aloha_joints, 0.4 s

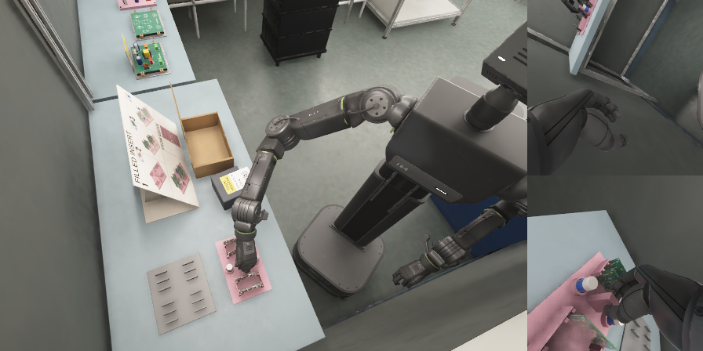R joints 28 46 -36 86 67 -49 -51, 563 -274 912, 28 -16 -95, 49 87 0, 12, tips 13 26 104, 20 50 105, 5 51 105, -8 34 55, -18 33 50. L joints -49 18 -10 129 -1 -42 -19, 224 187 818, 10 26 -96, -81 58 7, 28, tips 12 -19 105, 19 -59 105, 6 -60 105, -8 -33 55, -18 -33 50. Torso joints 840. Base. Camera 728 -132 1839, -43 -28 -86, -63 77 7
[-0.847, 0.311, -0.182, 2.256, -0.021, -0.741, -0.334, 0.34, 0.012, -0.019, 0.105, 0.019, -0.059, 0.105, 0.006, -0.060, 0.105, -0.008, -0.033, 0.055, -0.018, -0.033, 0.050, 0.492, 0.808, -0.636, 1.506, 1.162, -0.856, -0.887, 0.14, 0.013, 0.026, 0.104, 0.020, 0.050, 0.105, 0.005, 0.051, 0.105, -0.008, 0.034, 0.055, -0.018, 0.033, 0.050, 0.840, 0.000, 0.000, 0.000]

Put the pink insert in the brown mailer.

[-0.848, 0.311, -0.182, 2.256, -0.021, -0.740, -0.334, 0.33, 0.012, -0.019, 0.105, 0.019, -0.059, 0.105, 0.006, -0.060, 0.105, -0.008, -0.033, 0.055, -0.018, -0.033, 0.050, 0.505, 0.831, -0.627, 1.552, 1.161, -0.890, -0.850, 0.00, 0.015, 0.046, 0.097, 0.018, 0.041, 0.103, 0.005, 0.044, 0.102, -0.008, 0.034, 0.052, -0.017, 0.033, 0.047, 0.840, 0.000, 0.000, 0.000]
